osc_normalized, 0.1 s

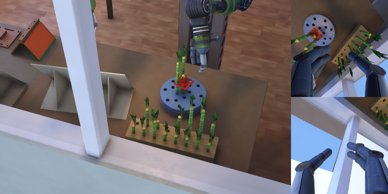R 695 -250 548, 64 11 -76, -53 79 -32, 34, tips 0 -26 146, 12 25 147, -12 25 147. L 502 155 362, 8 1 -100, 80 59 7, 41, tips 0 30 146, 12 -28 147, -12 -28 147. Base. Camera 1700 464 1602, -59 -27 -76, -39 92 -2

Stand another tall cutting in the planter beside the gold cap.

[0.000, 0.000, 0.000, 0.000, 0.000, 0.000, 0.46, 0.000, 0.000, 0.000, 0.000, 0.000, 0.000, 0.000, 0.000, 0.000, 0.151, 0.048, 0.014, -0.034, -0.005, -0.045, 0.35, 0.000, 0.000, 0.000, 0.000, 0.000, 0.000, 0.000, 0.000, 0.000, 0.000, 0.000, 0.000]
